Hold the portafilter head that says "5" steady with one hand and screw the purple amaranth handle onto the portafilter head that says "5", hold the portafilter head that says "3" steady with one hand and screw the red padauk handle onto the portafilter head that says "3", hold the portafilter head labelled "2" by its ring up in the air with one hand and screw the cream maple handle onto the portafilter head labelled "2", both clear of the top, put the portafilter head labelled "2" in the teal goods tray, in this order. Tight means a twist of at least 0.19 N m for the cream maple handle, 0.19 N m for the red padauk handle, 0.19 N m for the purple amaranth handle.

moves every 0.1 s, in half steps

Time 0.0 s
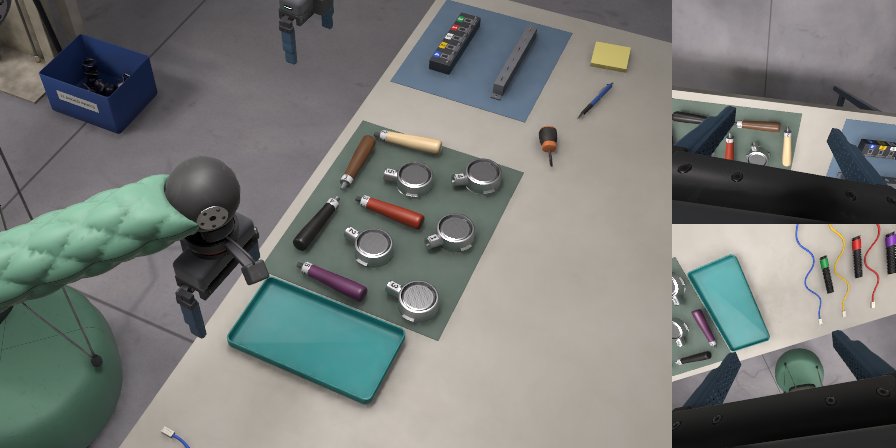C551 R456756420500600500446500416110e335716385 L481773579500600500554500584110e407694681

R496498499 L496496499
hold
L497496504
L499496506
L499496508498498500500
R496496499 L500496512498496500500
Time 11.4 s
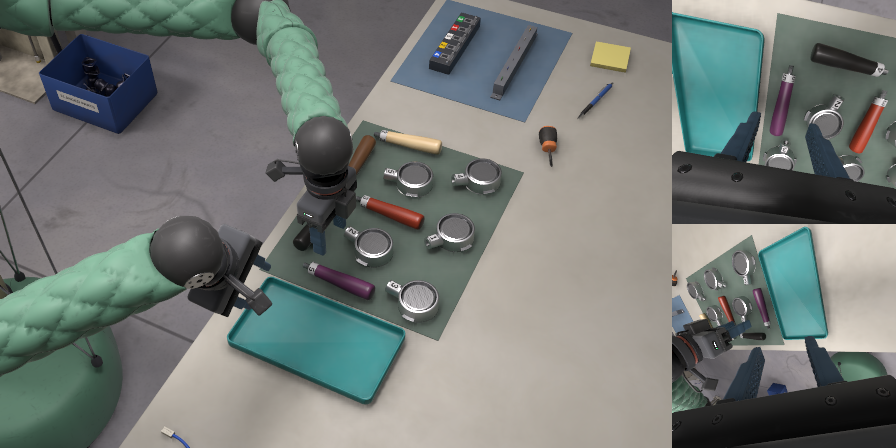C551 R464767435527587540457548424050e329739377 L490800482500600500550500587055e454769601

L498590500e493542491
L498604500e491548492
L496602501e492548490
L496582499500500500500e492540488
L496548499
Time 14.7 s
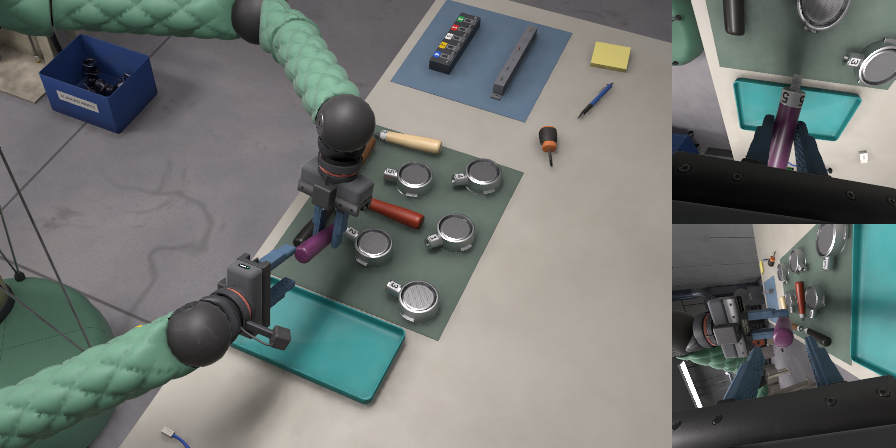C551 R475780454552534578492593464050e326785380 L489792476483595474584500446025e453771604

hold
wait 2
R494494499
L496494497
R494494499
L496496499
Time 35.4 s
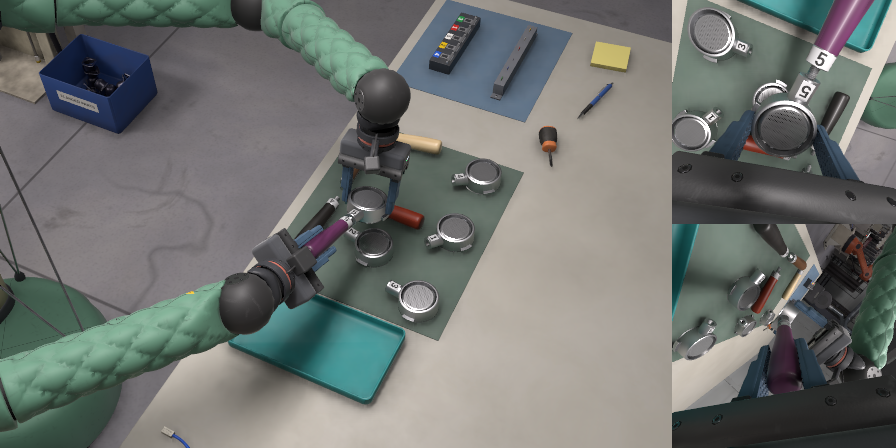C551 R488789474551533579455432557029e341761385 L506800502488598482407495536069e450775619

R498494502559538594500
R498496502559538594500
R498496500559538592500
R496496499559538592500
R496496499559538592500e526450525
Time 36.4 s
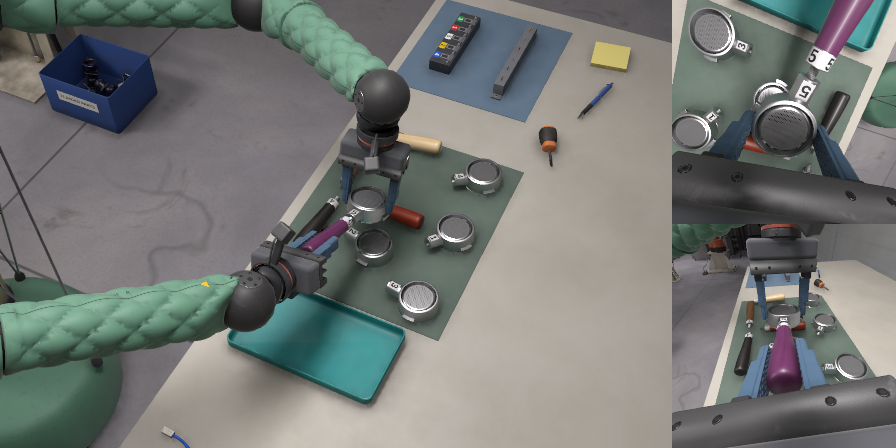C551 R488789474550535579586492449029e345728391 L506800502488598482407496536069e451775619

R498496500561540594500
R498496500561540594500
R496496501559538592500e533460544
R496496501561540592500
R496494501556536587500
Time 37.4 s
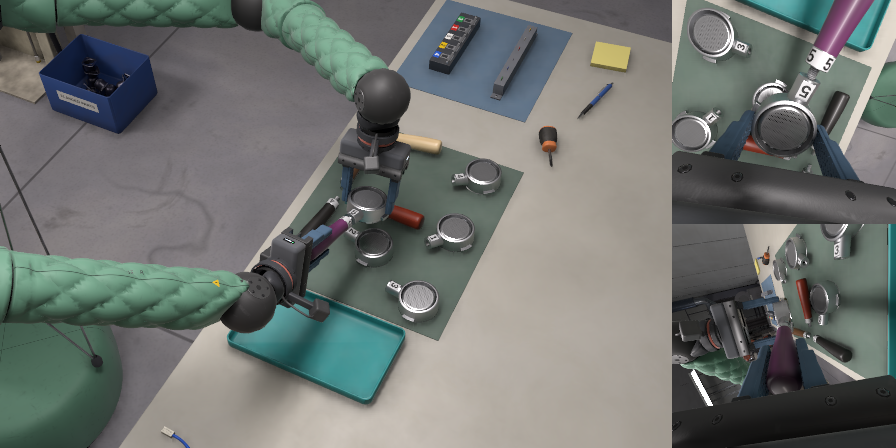C551 R488789474550534579484594470029e351707404 L506800502488598482407495537069e450775619

hold
R496496501500498500510
hold
hold
hold
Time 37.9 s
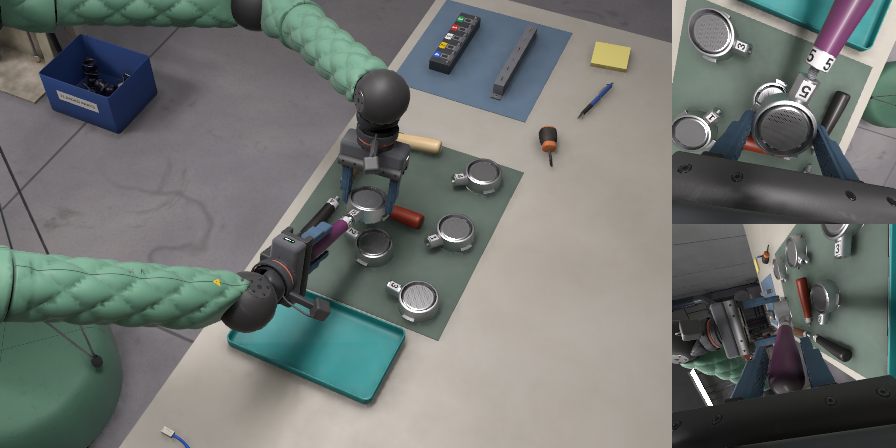C551 R488789474550534580484594470039e351707404 L506800502488598482407496537069e450775619

R496496499495496491500
R496496499481486468500
R496498499463476443500
R496498497451468422500e507552485
R496496499444462411500
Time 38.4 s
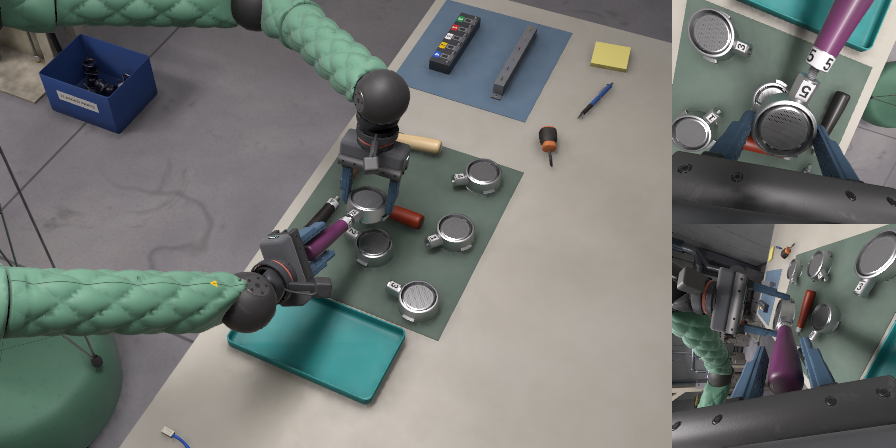C551 R488788474550534580536576446039e349713399 L506800502488598482407496537069e450775619

R496498499441462408500
R496498497441462408500
R498496500439460408500
R498496500439460408500
R496496501441460406500
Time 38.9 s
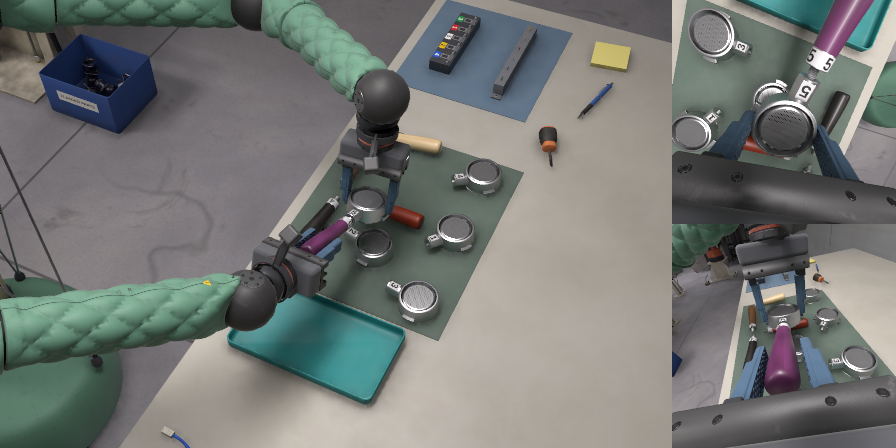C551 R488789474550535579587483453039e346726392 L506800502488598482407496537069e450775619

R496496499441460406500
R496496499441460408500
R496496499441460408500e505570497
R496498499441460406500
R498496500443462409500
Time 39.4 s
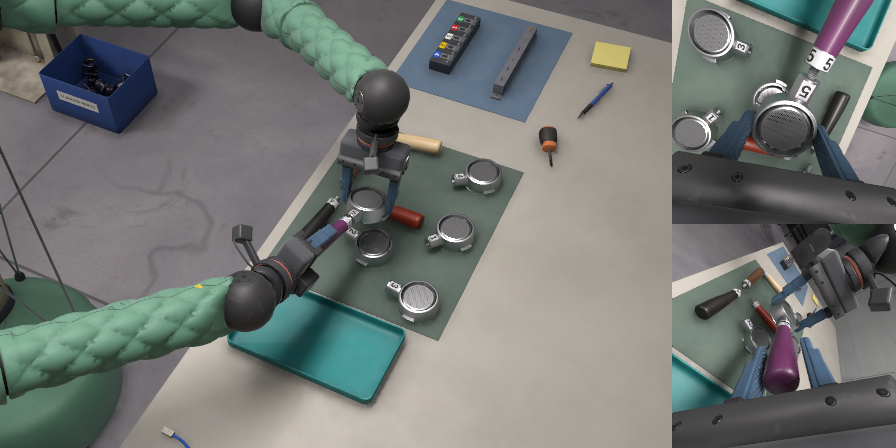C551 R488789474551535579540409514039e343743387 L506800502488598482407496537069e450775619

R498496500441462406500
R496496499441460406500e509572508
R496496499441460408500
R498494500443462409500
R496498501443462409500
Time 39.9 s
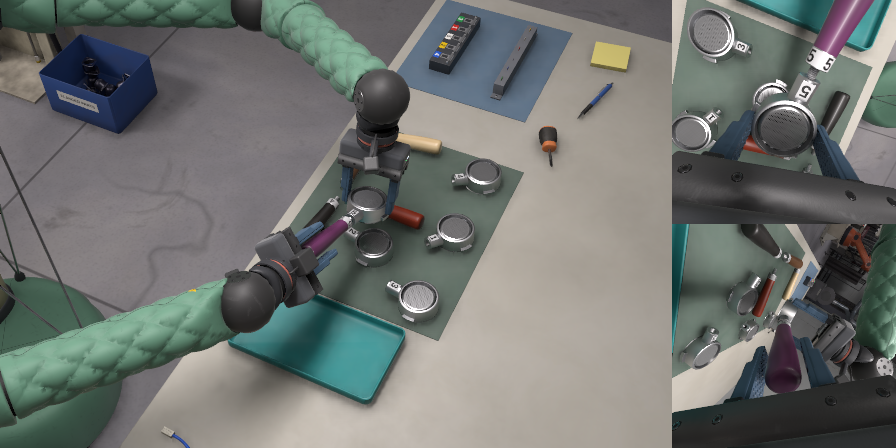C551 R488789474551534579448438559039e341759386 L506800502488598482407496537069e450775619

R496496499441462408500
R498496502441460408500
R498496502441460408500e514570527
R496496501441460406500
R496496499441460406500e512560526
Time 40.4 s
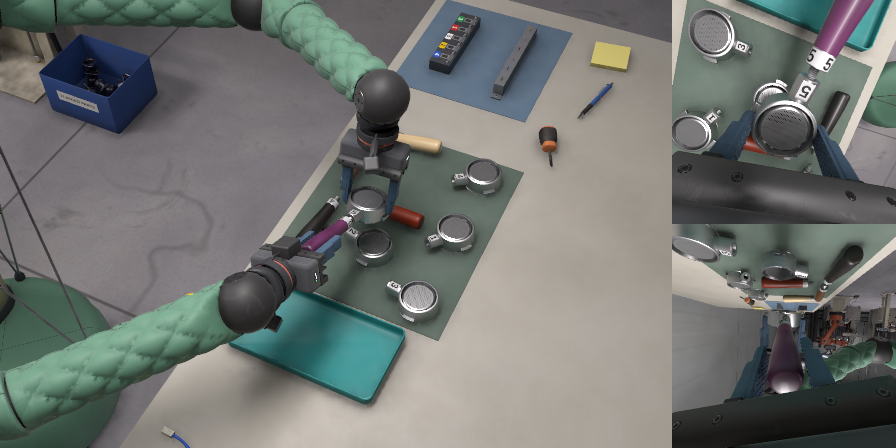C551 R488788474551533580414528543039e340776388 L506800502488598482407496537069e450775619

R496498499441460408500
R498494500439460406500
R498496502443462409500
R496498501447464418500
R496496499454470429500e514530525
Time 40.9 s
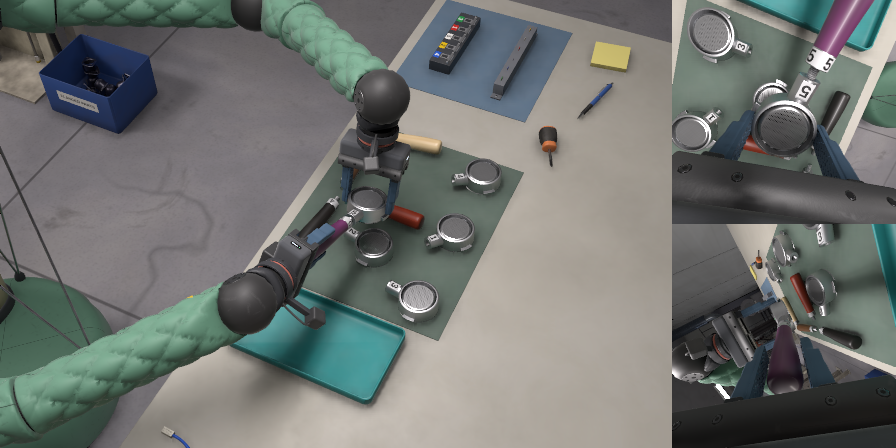C551 R488789474550534580473594477039e341789393 L506800502488598482407496537069e450775619

R496494499465476445479
R496496501482488473500
hold
hold
R498496500500500500500
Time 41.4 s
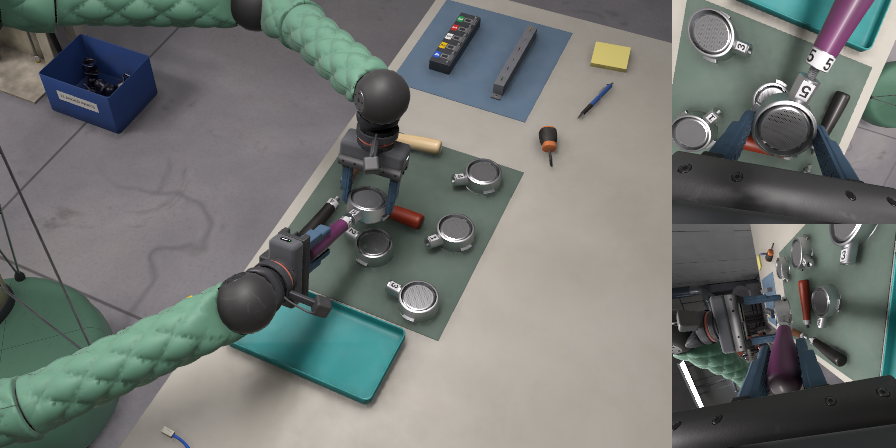C551 R488789474550534580492593465029e341791394 L506800502488598482407496537069e450775619

hold
R496496499505504507500
R496496499520514528500
R498494500533522553500
R498494500546530571500
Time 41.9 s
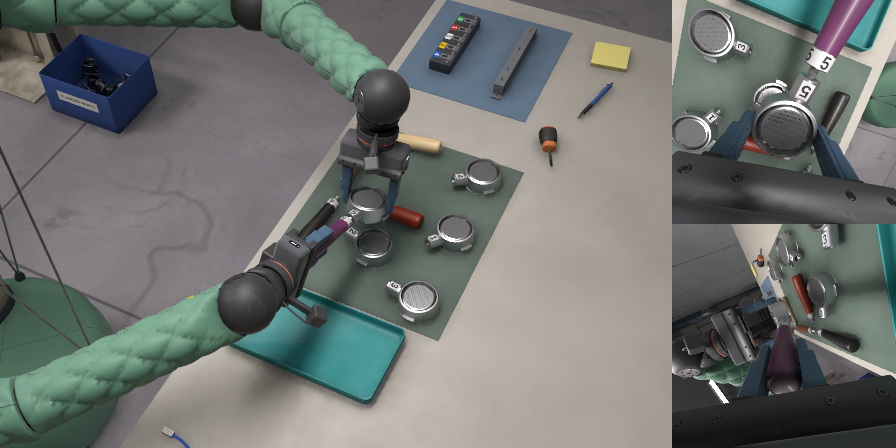C551 R488789474550534580462591485029e341789393 L506800502488598482407496536069e450775619

R498496502554536585500e513468498
R496496499557538589500
R496494499559540592500
R496496499559540592500e513462498
R498494500559540594500
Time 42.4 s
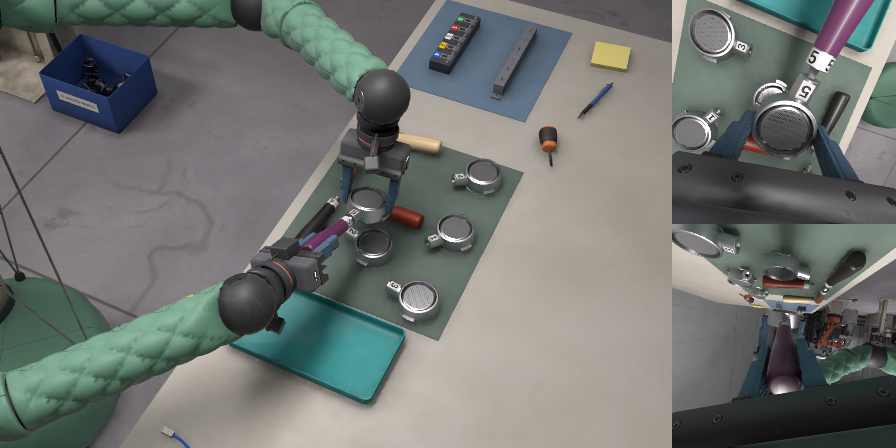C551 R488789474551533580414522545029e340778388 L506800502488598482407495536069e450775619

R498494502559540594500
R498496502559540592500e518452503
R496496499559540592500
R496496499559538592500
R496496499559538592500
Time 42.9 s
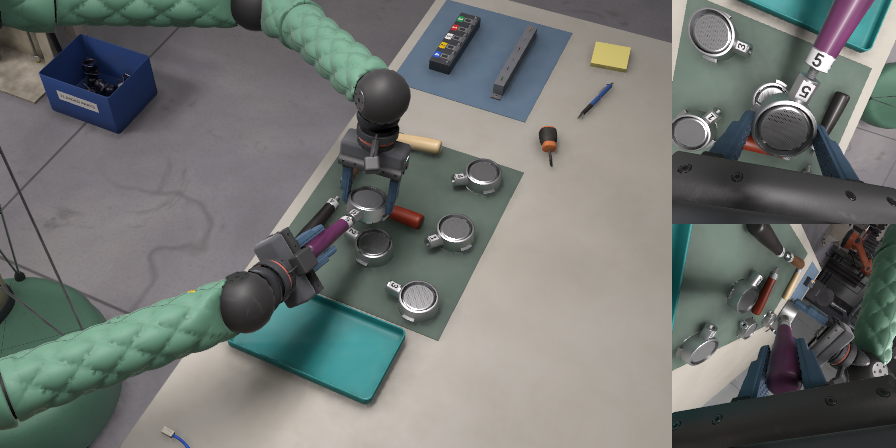C551 R488789474552533579461427556029e341762386 L506800502488598482407495536069e450775619

R498496500559538594500e524448514
R498494502559538592500
R496496501561538592500
R496496501561538592500
R498494500561538594500e526448525
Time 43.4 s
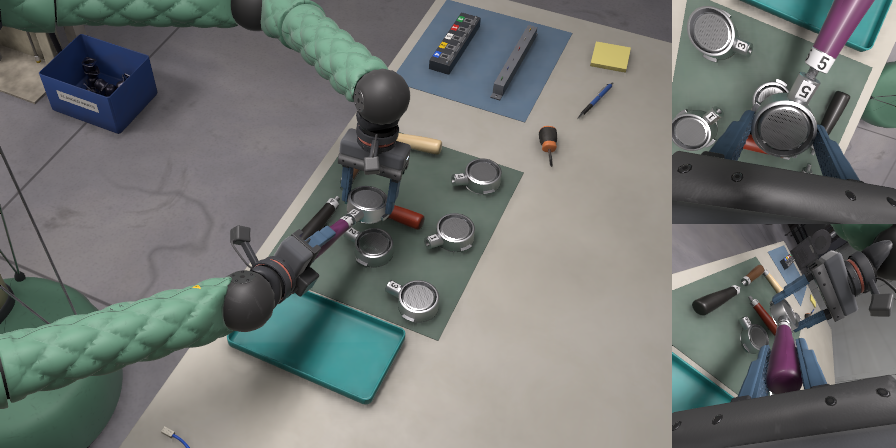C551 R488789474551534579553415503029e343745386 L506800502488598482407495536069e450775619

R498494500559538592500
R498496502559538590500
R496496501559538590500
R496496499561538592500
R496496499561540594500
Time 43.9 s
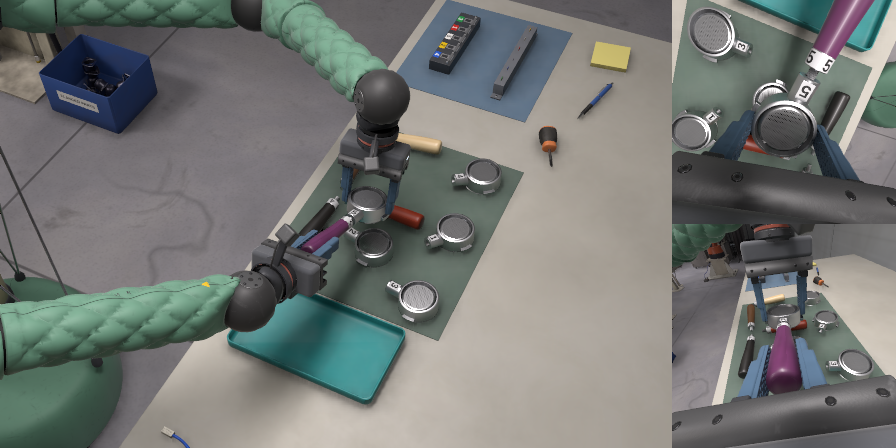C551 R488789474550534579585499447029e346729391 L506800502488598482407496536069e450775619

R498496502559538592500 L496494499498502500500
R498494502559538590500
R496496501559538592500e533460544
R496496499561538594500
R498496502559538590500
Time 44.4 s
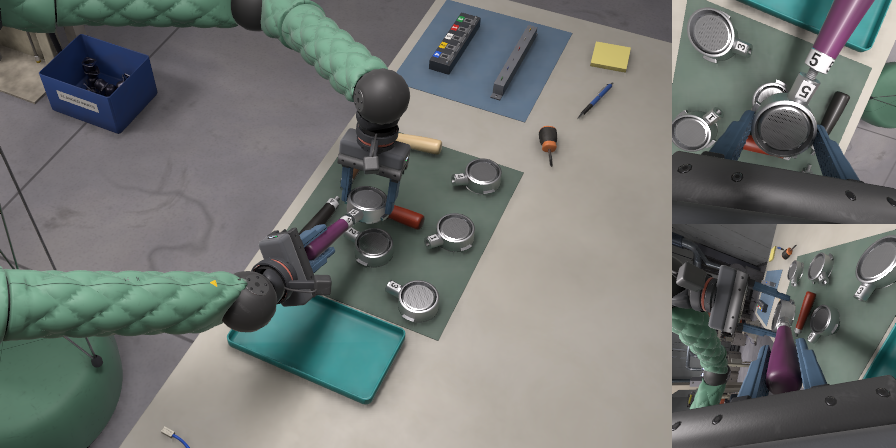C551 R488789474550534579521584450029e349714399 L506800502488598482407496536069e450775619

R498496502548530573500
R496494499537522555500
R496496501521512530500
hold
R496496499
hold
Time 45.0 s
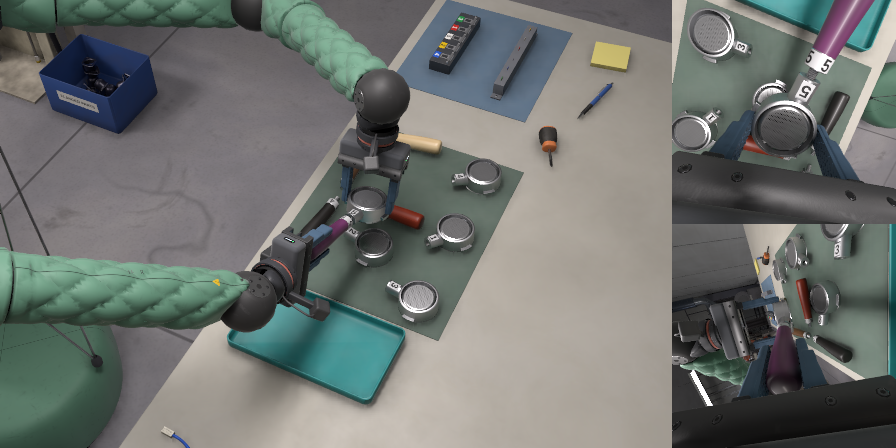C551 R488789474550534579483594470029e351708403 L506800502488598482407496537069e450775619

R498496502500498498510
L498494500500502500500
L496494499
R496496499502500500500
R496496499497498495500
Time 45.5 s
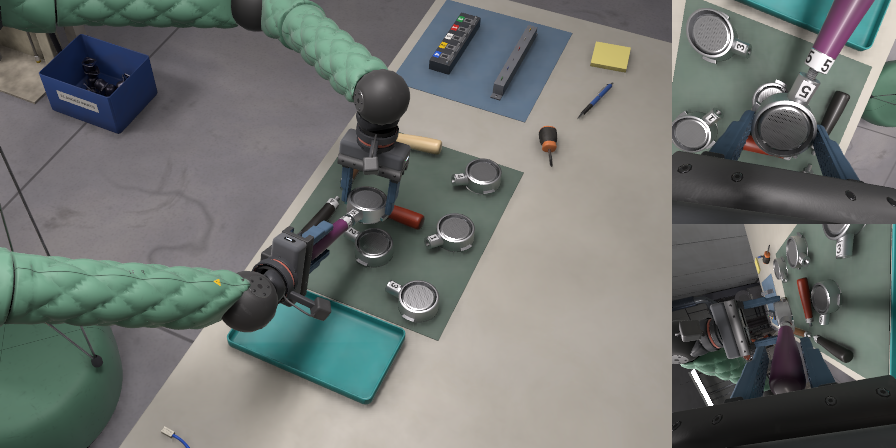C551 R489789474550534580484594470039e351708403 L506800502488598482407496537069e450775619

R496496499482488473500
R496498499468478450500
R496500497454470427500e506550487
R496496497444462413500
R496496499441460408500
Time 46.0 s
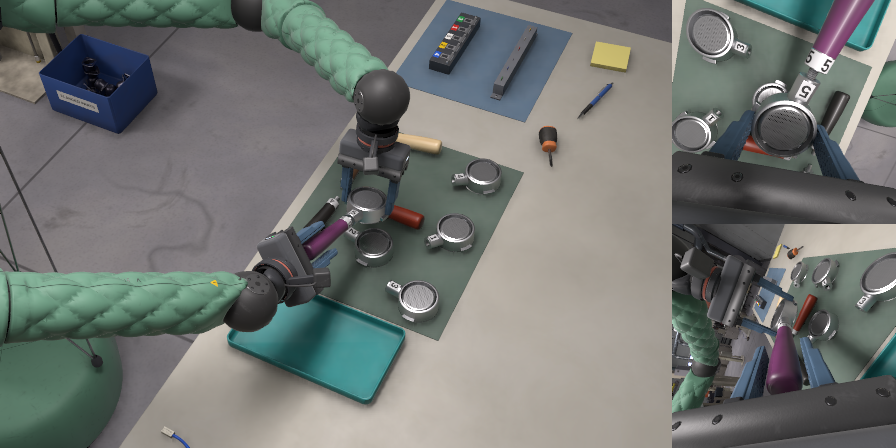C551 R489789474550534580548565442039e349715398 L506800502488598482407496537069e450775619

R496496499441462408500
R496498499439460406500
R496496499441460406500
R496496501441460408500
R496496499441462408500
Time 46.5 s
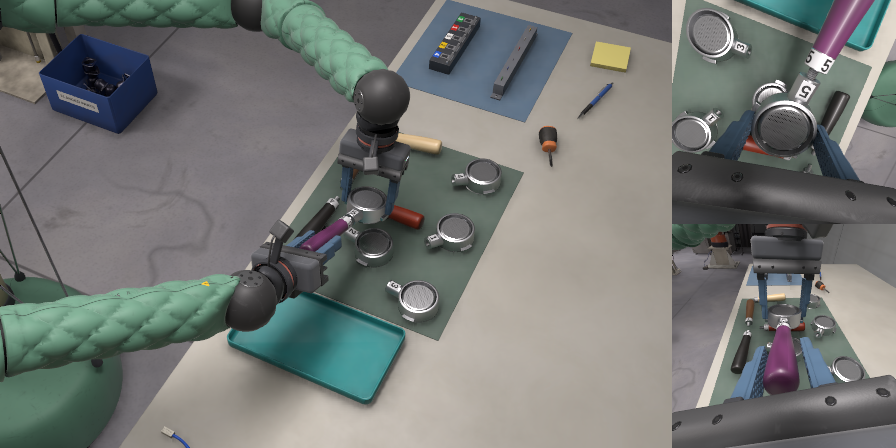C551 R488789474550535579586467460039e345730391 L506800502488598482407496537069e450775619

R498496500443462409500
R498498500441460406500
R496496499441462408500
R496496499441462408500e506568501
R496496499441460408500
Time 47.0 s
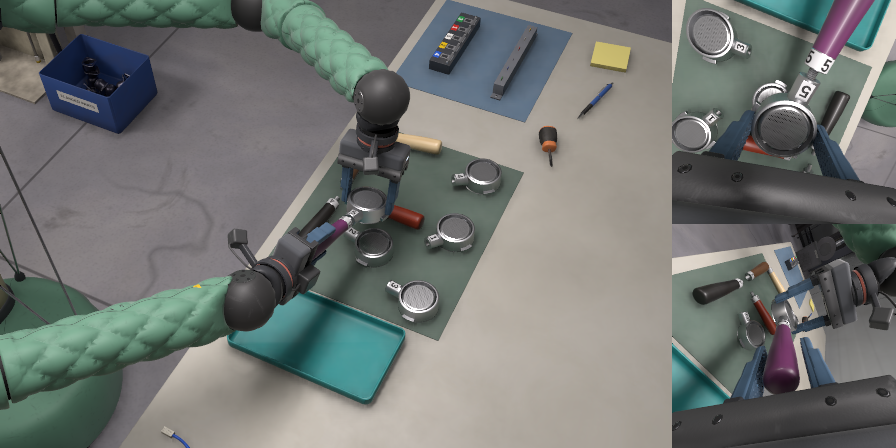C551 R489789474551534579525406525039e343746386 L506800502488598482407496537069e450775619

R498494500443460409500
R498496500443462409500
R496496499441462408500
R496496499441460408500e507572516
R496496501443460409500
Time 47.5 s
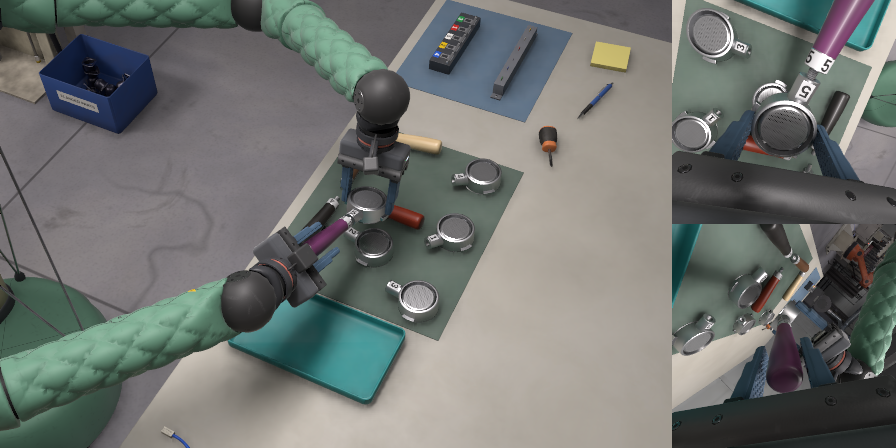C551 R489789474551534579444444560039e341763386 L506800502488598482407496537069e450775619

R496496501443460409500
R498496500441460406500
R498496500441462408500e512564526
R496498501439460406500
R496494501443460409500e513556529
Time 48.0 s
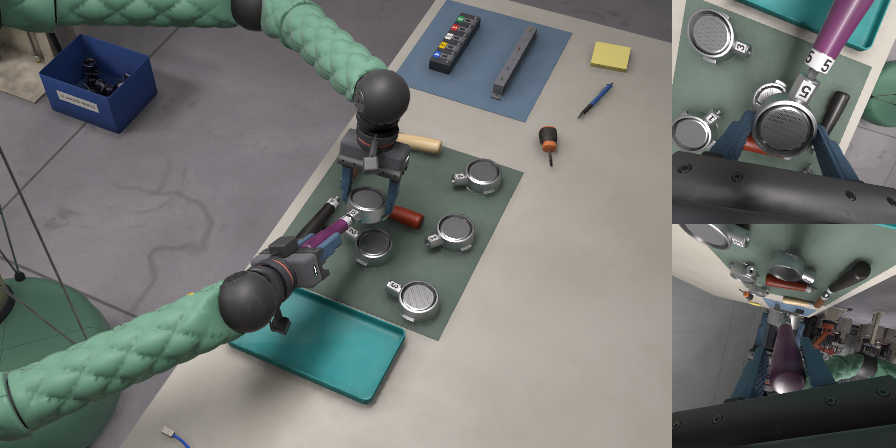C551 R488789474550534580420552529039e340779389 L506800502488598482407496537069e450775619

R496498501443460409500
R498496502443462409500
R498496500443462411500e513546531
R496496499450468424500
R496496499462474439479
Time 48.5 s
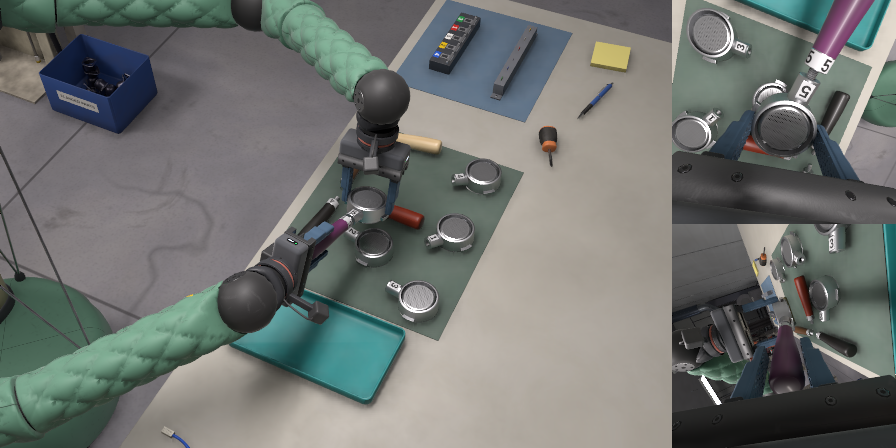C551 R488789474550534580476594475039e341790393 L506800502488598482407496537069e450775619

R498498502478486466500
R498494500492496488500
hold
R496496499503502505500
R496496499516510525500
